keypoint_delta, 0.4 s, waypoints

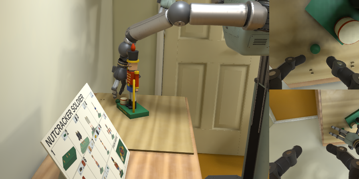R 147 204 1668, -24 97 4, -15 0 -99, 44, tips 0 -32 145, 23 103 129, 0 30 146, -23 102 130. L -73 529 1492, -17 98 8, -43 0 -90, 37, tips 0 32 145, 23 -102 129, 0 -23 146, -23 -103 129. Base. Camera 590, 1 32 95, 100 -2 0

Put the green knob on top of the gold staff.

R500500500499500495501500504t500500500i500500500m500500500r500501499 L500506500498499497502499505t500498500i500499500m500496501r500499500 B500500500
